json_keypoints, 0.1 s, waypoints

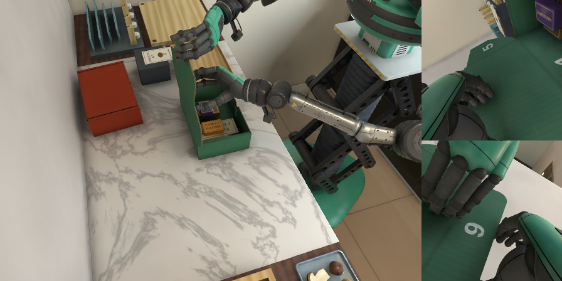R 625 -9 302, 98 -6 -20, 6 100 0, 68, tips 15 6 125, 18 89 126, 4 88 125, -13 89 121, -28 91 109. L 603 59 188, 98 -2 -21, 2 100 -2, 68, tips 15 -5 125, 21 -88 125, 4 -88 125, -13 -89 122, -28 -90 109. Base. Camera 743 661 779, -18 -59 -79, -96 29 0
{"right": {"points": [507.6, -1.9, 326.1, 622.3, -52.9, 302.0, 627.8, 34.6, 302.4], "thumb": [14.9, 5.7, 124.6], "index": [17.7, 88.7, 125.8], "middle": [3.7, 88.1, 125.1], "ring": [-12.9, 88.9, 121.3], "little": [-27.5, 90.8, 108.7]}, "left": {"points": [485.4, 62.2, 213.0, 603.5, 103.3, 186.8, 601.8, 15.7, 188.4], "thumb": [14.6, -5.2, 124.8], "index": [21.1, -88.0, 125.4], "middle": [3.6, -87.5, 125.0], "ring": [-12.6, -88.6, 121.7], "little": [-27.5, -90.2, 108.9]}, "base": [0.0, 0.0, 0.000]}

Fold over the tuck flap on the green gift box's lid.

{"right": {"points": [500.0, -1.0, 311.4, 614.5, -52.7, 288.6, 620.4, 33.8, 287.0], "thumb": [14.8, 8.2, 124.6], "index": [22.2, 90.0, 125.8], "middle": [3.8, 87.4, 125.6], "ring": [-12.9, 88.7, 122.1], "little": [-27.4, 90.9, 108.9]}, "left": {"points": [486.6, 64.3, 206.2, 604.5, 105.6, 179.7, 603.0, 18.3, 181.2], "thumb": [14.6, -5.4, 124.3], "index": [21.5, -87.9, 125.0], "middle": [4.1, -88.4, 125.3], "ring": [-12.6, -88.2, 121.5], "little": [-27.6, -90.0, 108.7]}, "base": [-0.1, 0.5, 0.000]}
